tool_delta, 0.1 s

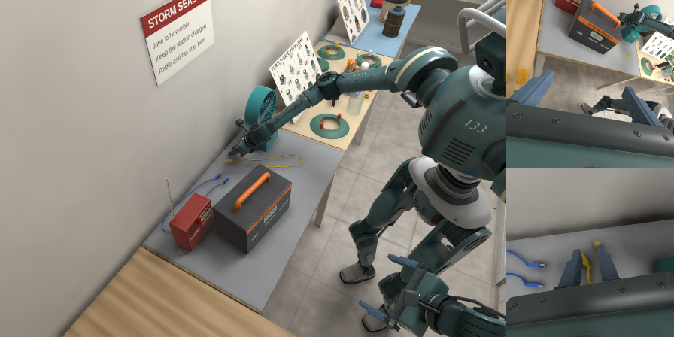R -91 997 1002, -62 74 26, 40 0 92, 26. L 273 695 293, -43 61 66, 60 -35 71, 110. Base. Camera 1053, 0 74 67, 100 1 0

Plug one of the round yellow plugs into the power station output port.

R491482487506500493500 L500500500
